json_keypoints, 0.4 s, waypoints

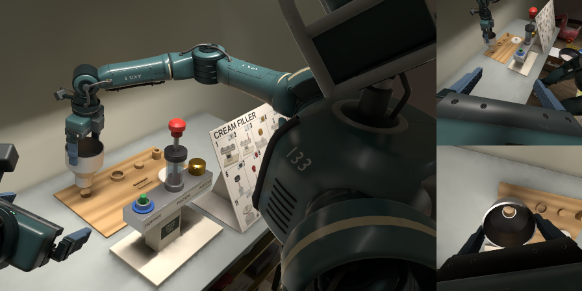R 607 -336 182, 12 -3 -99, -13 -99 2, 100. L 458 119 374, 1 -83 -56, -96 15 -24, 110. Base. Camera 209 496 761, 4 -85 -52, -99 -11 10
{"right": {"points": [593.0, -331.4, 301.5, 615.2, -276.3, 181.3, 599.2, -395.0, 183.6]}, "left": {"points": [456.3, 218.4, 441.7, 395.4, 128.8, 358.7, 520.2, 109.5, 389.8]}, "base": [0.0, 0.0, 0.000]}

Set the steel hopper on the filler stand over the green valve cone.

{"right": {"points": [549.0, -301.9, 331.4, 571.1, -248.3, 211.0, 587.9, -364.2, 219.8]}, "left": {"points": [455.9, 218.8, 441.7, 395.1, 129.2, 358.6, 519.8, 109.9, 389.9]}, "base": [-0.2, 0.0, 0.000]}
